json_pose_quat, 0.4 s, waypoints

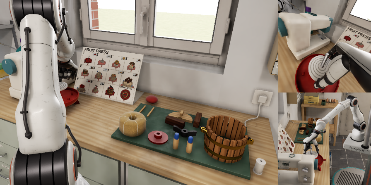R 375 649 139, -22 24 -94, 70 71 2, 84, tips 21 -7 177, 21 132 181, 9 64 89, -15 61 80, -31 60 72. Base. Camera -47 -375 582, 65 63 -42, 71 -71 3
{"arm": {"position": [0.375, 0.649, 0.139], "rotation": [0.151, -0.370, -0.914, -0.073], "gripper": 0.084, "thumb": [0.021, -0.007, 0.177], "index": [0.021, 0.132, 0.181], "middle": [0.009, 0.064, 0.089], "ring": [-0.015, 0.061, 0.080], "little": [-0.031, 0.060, 0.072]}, "base": [0.000, 0.000, 0.000]}

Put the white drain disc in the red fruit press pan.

{"arm": {"position": [0.376, 0.648, 0.091], "rotation": [0.150, -0.371, -0.913, -0.074], "gripper": 0.068, "thumb": [0.022, 0.022, 0.180], "index": [0.021, 0.116, 0.183], "ring": [-0.015, 0.061, 0.079], "little": [-0.030, 0.059, 0.072]}}
